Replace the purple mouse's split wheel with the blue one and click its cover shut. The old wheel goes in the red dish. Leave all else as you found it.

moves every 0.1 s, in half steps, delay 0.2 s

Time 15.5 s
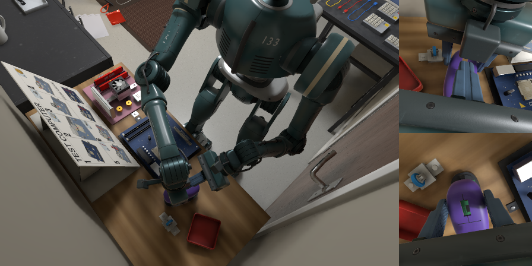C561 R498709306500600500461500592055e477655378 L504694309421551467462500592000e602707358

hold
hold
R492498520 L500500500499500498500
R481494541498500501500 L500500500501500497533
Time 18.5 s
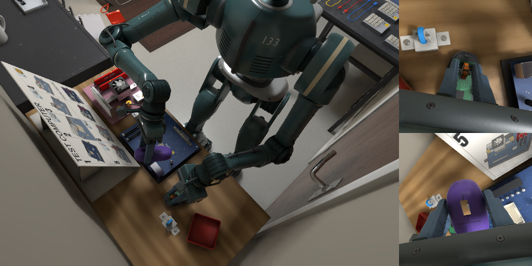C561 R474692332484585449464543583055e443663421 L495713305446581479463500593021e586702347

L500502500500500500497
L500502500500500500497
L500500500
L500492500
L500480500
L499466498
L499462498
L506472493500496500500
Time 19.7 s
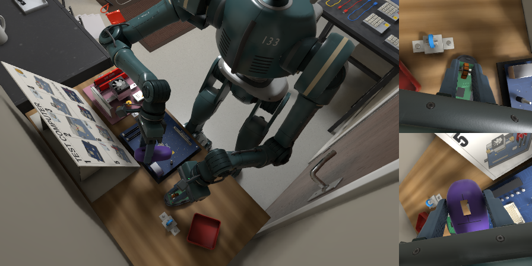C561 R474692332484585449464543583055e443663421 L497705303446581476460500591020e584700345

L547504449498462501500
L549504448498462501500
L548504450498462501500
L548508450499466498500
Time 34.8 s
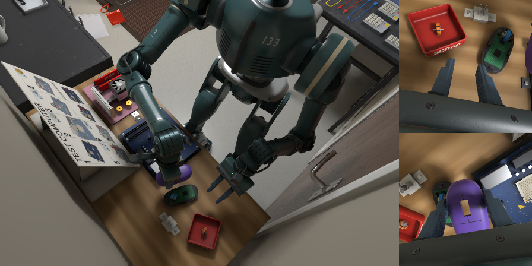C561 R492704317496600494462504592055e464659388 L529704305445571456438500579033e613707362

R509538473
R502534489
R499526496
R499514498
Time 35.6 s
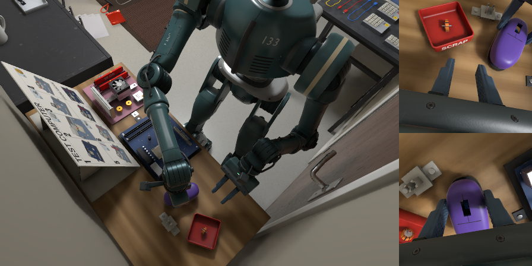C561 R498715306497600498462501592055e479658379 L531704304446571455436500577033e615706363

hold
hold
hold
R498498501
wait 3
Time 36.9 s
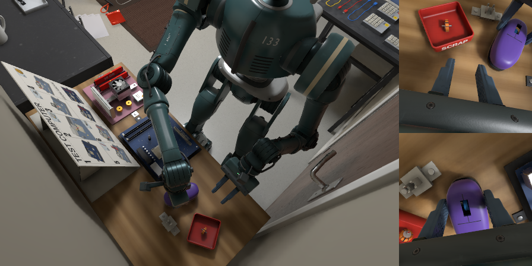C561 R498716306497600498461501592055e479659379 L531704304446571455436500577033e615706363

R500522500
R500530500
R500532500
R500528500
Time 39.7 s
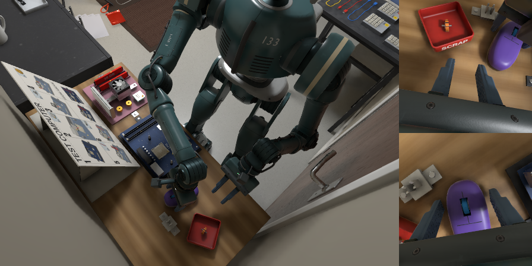C561 R497719306475596490462500592071e479660379 L531704304446571455436500577033e615706363

R499494498491502522500
R500496500493502515460
R500498500497500510460
R500502500499500503460
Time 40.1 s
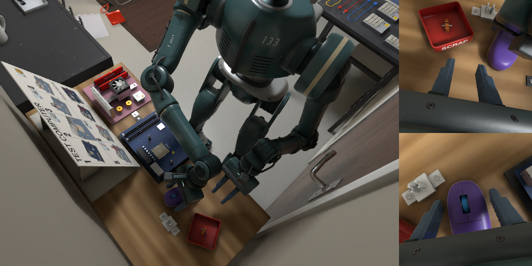C561 R497718306457588482462500593071e481660378 L531704304446571455436500577033e615706363

R500502500500500500460
R500500500502500499490
R498496501502500499490
R496488500500498500490
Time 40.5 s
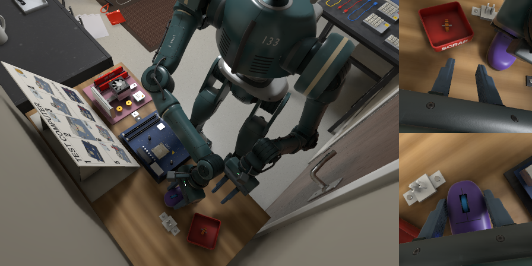C561 R497718306454587481462500592055e481660378 L531704304446571455436500577033e615706363

R483478494500494500500
R467472486500490500500
R446478479499484498500
R428486473500480500500
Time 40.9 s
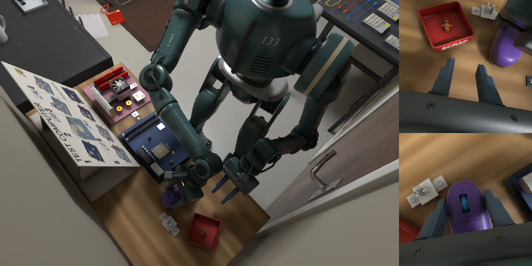C561 R495714305455587480459500591055e480658378 L531704304446571455436500577033e615707363

R421494469500476500500
R418496468498474501500
R419500470498476501500
R421502471500476500500
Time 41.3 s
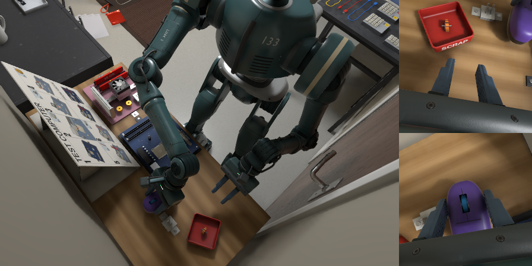C561 R479712299459587473445500583055e472655381 L531705304446571455436500577033e615706363

R426508472500478500500
R439516478500480500500
R457522486500486500500
R475520490500492500500
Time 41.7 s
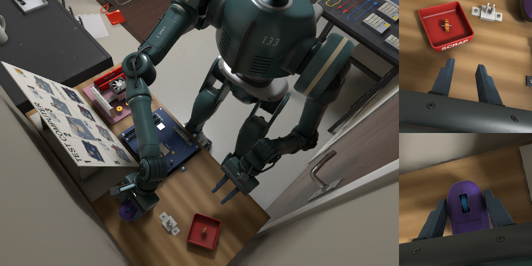C561 R462713292464587466431500573055e467653383 L531704304446571455436500577033e615706363

R492514495
R497510499500500500524
hold
R501502502
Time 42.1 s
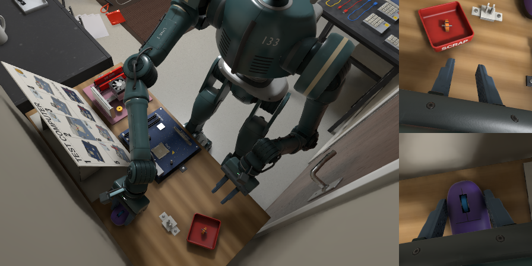C561 R457717290466587465427500569055e468654383 L531705304446571455436500577033e615706363

R503502501
R500502500
hold
hold
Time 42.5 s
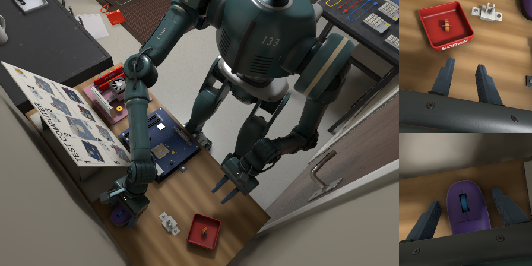C561 R457718291466587465428500569079e468655383 L531704304446571455436500577033e615706363

hold
hold
hold
hold
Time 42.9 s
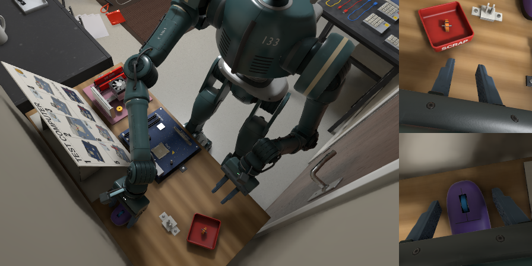C561 R457718291466587465428500569079e469655383 L531705304446571455436500577033e615706363

hold
hold
hold
hold
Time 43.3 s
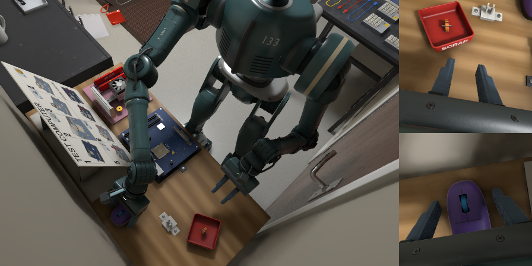C561 R457718291466587465428500569079e469655383 L531705304446571455436500577033e615706363

hold
hold
R501498502 L500498500
R507486506 L503490501
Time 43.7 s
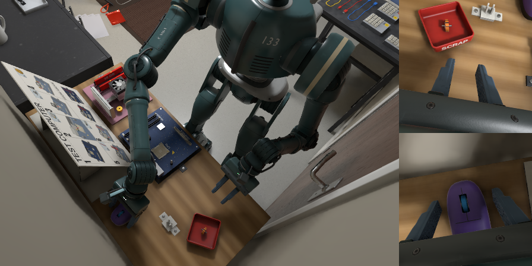C561 R457718291466587465428500569079e469655383 L531705304446571455436500577033e615706363

R513470512 L506482504500500500516
R523448517 L507472506
R534428517 L507466508
R544416516 L507474506
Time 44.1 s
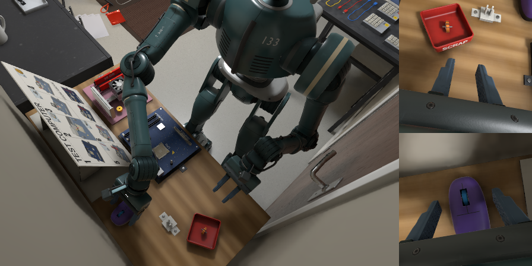C561 R460713293466587465428500569079e466654385 L532702305446571455436500577033e615706362

R548414514500500500500 L503486503
R540428511
R530448506
R516474503
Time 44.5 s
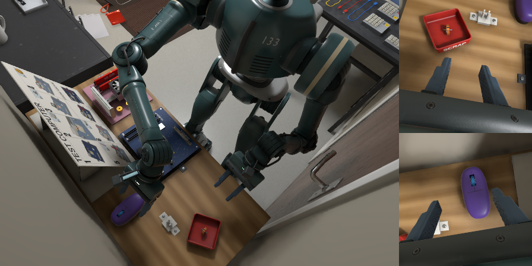C561 R469695296466587464428500569079e461647386 L533697306446571455436500577048e613706360

hold
R500500500
hold
hold
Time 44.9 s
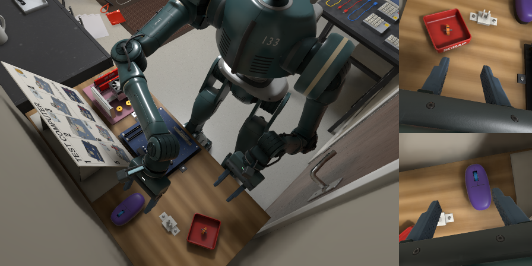C561 R472690297466587464428500569079e461643385 L533697306446571455436500577049e613706360

hold
hold
hold
hold
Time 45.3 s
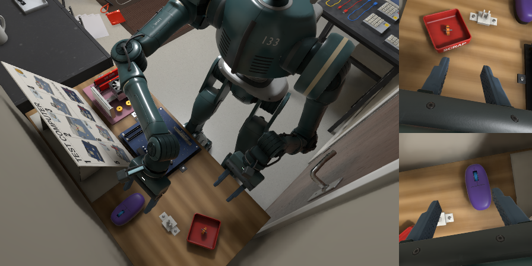C561 R472690297466587465428500569079e461643385 L533697306446571455436500577049e613706360

hold
hold
hold
hold
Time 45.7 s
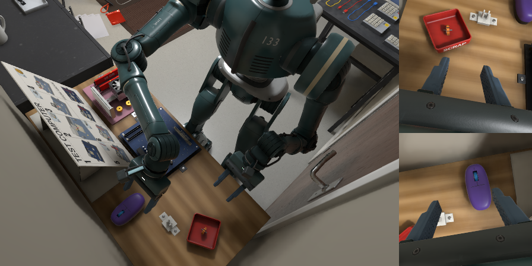C561 R472690297466587465428500569079e461643385 L533697306446571455436500577049e613706360

done
